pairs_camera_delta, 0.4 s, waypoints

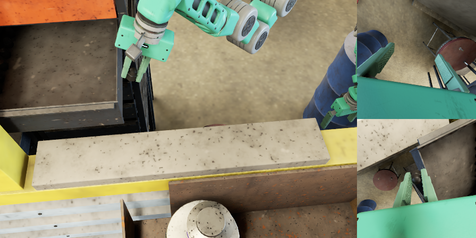R -110 -95 760, -36 63 69, -93 -25 -26, 23. L 605 9 1251, 1 53 85, -97 22 -13, 104. Base. Camera 2043, -1 -53 -85

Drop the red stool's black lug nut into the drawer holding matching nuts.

R: position x=-71 y=-15 z=+6 rotation rx=+0.8 ry=+4.0 rz=-0.4 grip=-5 | L: position x=+0 y=+0 z=+0
